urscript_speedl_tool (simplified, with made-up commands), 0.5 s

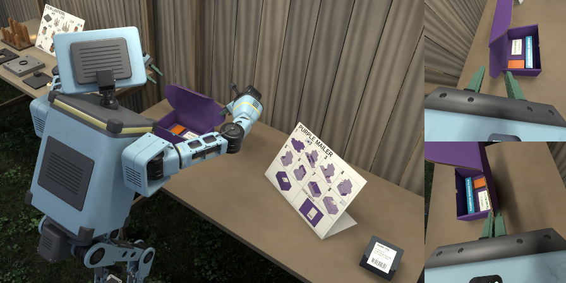R 96 1134 1643, -56 74 37, 58 3 81, 2. L -241 1060 1830, 76 63 -16, -53 45 -72, 44. Base. Camera 1324, 2 62 78, 100 -4 0

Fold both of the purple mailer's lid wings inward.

right: speedl(in_tool([0.000, 0.000, 0.000, 0.00, 0.00, 0.00]), a=5)
right: rq_move(255)
left: speedl(in_tool([-0.062, -0.039, 0.042, -0.60, -0.10, -0.60]), a=5)
left: rq_move(152)
set_base([0.000, 0.000, 0.000])
